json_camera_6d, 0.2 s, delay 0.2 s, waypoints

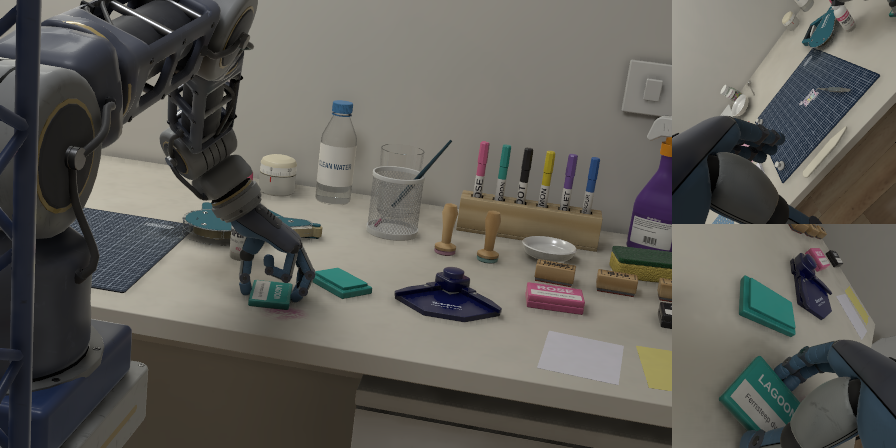R -83 84 1450, -10 95 30, 99 10 3, 50, tips 13 8 105, 20 72 106, 5 70 105, -9 34 52. L -462 -111 1198, -10 95 30, -19 27 -94, 81, tips 13 10 103, 18 -89 104, 3 -89 105, -11 -90 102. Camera 531, 10 -95 -30
{"right": {"position": [-0.083, 0.084, 1.450], "rotation": [0.005, -0.297, 0.955, 0.995, 0.100, 0.026], "gripper": 0.050, "thumb": [0.013, 0.008, 0.105], "index": [0.020, 0.072, 0.106], "middle": [0.005, 0.070, 0.105], "ring": [-0.009, 0.034, 0.052]}, "left": {"position": [-0.462, -0.111, 1.198], "rotation": [0.977, 0.153, -0.147, -0.185, 0.273, -0.944], "gripper": 0.081, "thumb": [0.013, 0.010, 0.103], "index": [0.018, -0.089, 0.104], "middle": [0.003, -0.089, 0.105], "ring": [-0.011, -0.090, 0.102]}}

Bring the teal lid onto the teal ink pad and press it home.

{"right": {"position": [-0.076, 0.068, 1.448], "rotation": [-0.087, -0.304, 0.949, 0.991, 0.073, 0.115], "gripper": 0.033, "thumb": [0.013, 0.020, 0.104], "index": [0.020, 0.065, 0.106], "middle": [0.005, 0.062, 0.104], "ring": [-0.009, 0.034, 0.049]}, "left": {"position": [-0.462, -0.111, 1.198], "rotation": [0.977, 0.153, -0.147, -0.185, 0.274, -0.944], "gripper": 0.081, "thumb": [0.013, 0.010, 0.103], "index": [0.018, -0.089, 0.104], "middle": [0.003, -0.089, 0.105], "ring": [-0.011, -0.090, 0.102]}}
